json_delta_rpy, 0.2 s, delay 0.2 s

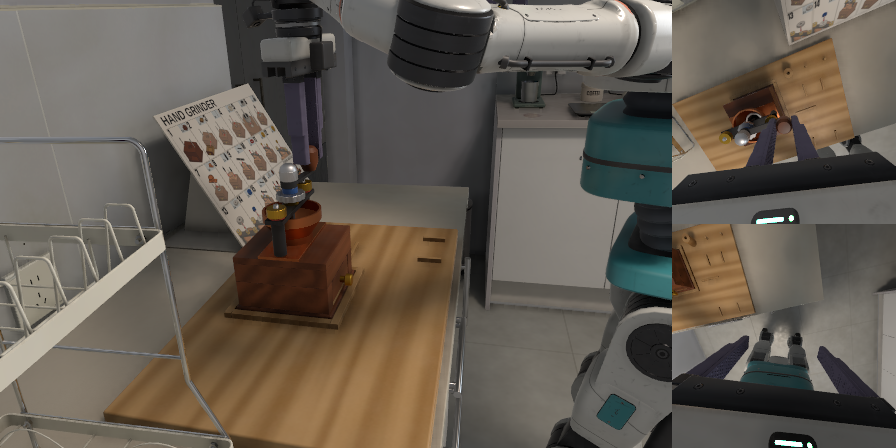R 305 7 347, 0 0 -100, 0 -100 0, 128. L 456 404 217, 0 1 -100, 14 -99 -1, 28. Base. Camera -36 998 415, 56 -74 -38, -81 -58 -5

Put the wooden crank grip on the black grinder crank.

{"left": {"grip": 0.31}}
